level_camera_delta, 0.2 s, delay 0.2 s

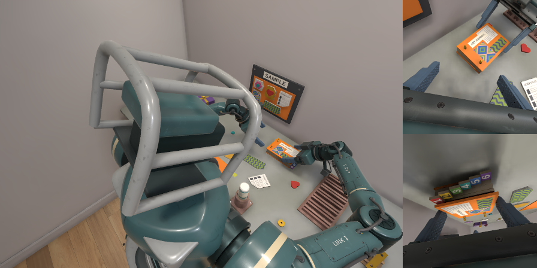R 374 732 540, -45 72 52, -75 1 -66, 92. L 253 690 624, 68 71 -16, -24 0 -97, 110. Base. Camera 774, -3 73 68, 100 4 0

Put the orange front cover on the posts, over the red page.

R484500486499499500495 L486500484500499500500 B500500500
